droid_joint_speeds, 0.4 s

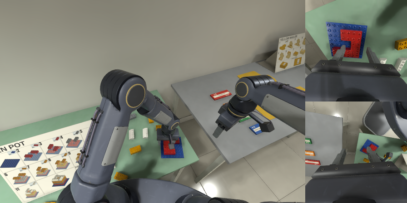R joints -4 0 4 112 -21 72 -26, 346 -243 294, 0 0 -100, -65 76 0, 66. L joints -37 56 -5 104 -19 34 58, 381 -36 48, -3 -1 -100, -11 99 0, 66. Torso joints 506. Base. Camera 51 7 759, 67 7 -74, 10 -99 0

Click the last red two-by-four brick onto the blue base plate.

[-0.23, 0.34, 0.19, 0.09, -0.05, -0.25, 0.57, 0.40, 0.52, -0.36, -0.01, 0.12, -0.17, 0.11, -0.66, 0.40, 0.000, 0.000, 0.000, 0.000]
